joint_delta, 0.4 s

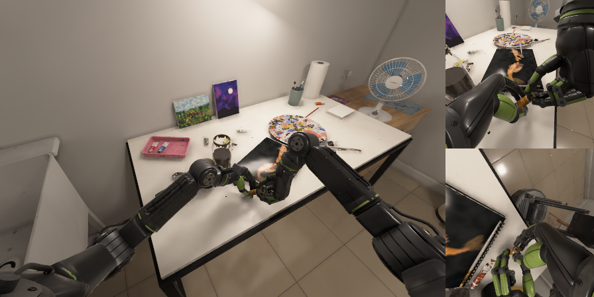R joints 61 12 -58 67 78 -99 169, 513 8 65, 10 74 -66, -60 -49 -63, 12, tips 15 34 125, 24 62 126, 6 60 126, -9 41 59, -21 41 54. L joints 27 23 -32 99 43 -60 39, 516 39 43, -7 -59 -80, -99 13 0, 18, tips 16 -30 124, 24 -62 126, 6 -63 126, -10 -41 59, -22 -40 53. Torso joints 362. Camera 104 24 590, 73 21 -65, 28 -96 0

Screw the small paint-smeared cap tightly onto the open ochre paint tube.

R500500499500499501498510t500495500i499502500m500506500r500500502l500498503 L500500500500500500500485t499493498i499506498m500502499r500501500l500500500
